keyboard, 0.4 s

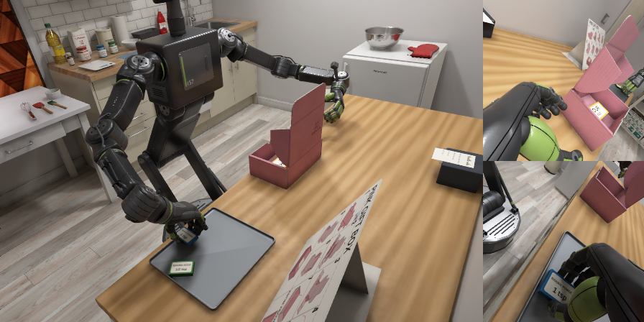R -203 645 630, 1 100 -1, 60 0 80, 34, tips 17 22 124, 21 71 125, 4 71 125, -13 70 121, -27 88 110. L 279 565 1185, -84 38 -40, -43 0 90, 62, tips 15 -8 124, 21 -85 125, 4 -85 125, -13 -86 122, -27 -88 109. Base. Camera 1519, -4 55 83, 100 7 0

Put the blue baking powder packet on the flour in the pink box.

R> r37 x15
